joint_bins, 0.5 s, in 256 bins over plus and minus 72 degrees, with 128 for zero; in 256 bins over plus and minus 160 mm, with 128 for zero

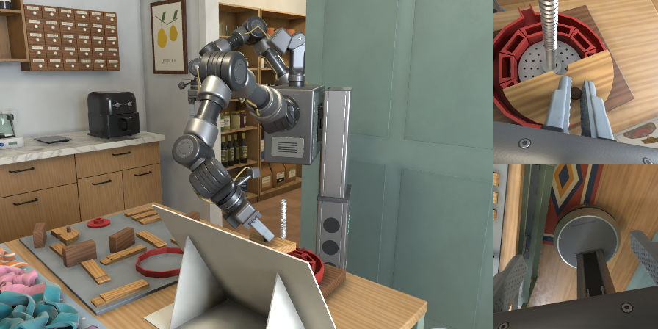R joints 149 -6 -133 99 -30 51 -160, 454 -11 354, 0 0 -100, 0 -100 0, 110. L joints -19 119 -68 89 -49 50 -78, -13 693 163, -55 -38 -74, -57 83 -1, 12. Torso joints 737. Base. Camera -241 1643 563, 27 -94 -22, -96 -28 0

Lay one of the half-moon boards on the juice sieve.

128 128 128 128 128 128 128 255 131 121 128 132 130 119 135 0 128 128 128 128
